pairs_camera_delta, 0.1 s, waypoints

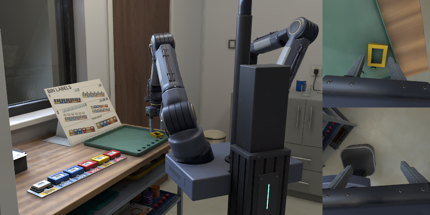R 434 -61 1652, 0 98 22, 94 -7 34, 110. L -22 110 1699, 0 98 21, 84 -11 53, 53. Base. Camera 523, 0 -98 -22

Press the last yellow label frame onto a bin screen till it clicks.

R: position x=-1 y=+0 z=-1 rotation rx=+0.1 ry=+0.0 rz=+0.0 | L: position x=+0 y=+12 z=+4 rotation rx=+0.4 ry=+0.3 rz=-0.2 | base forward=+1 left=-1 turn_left=-0.1
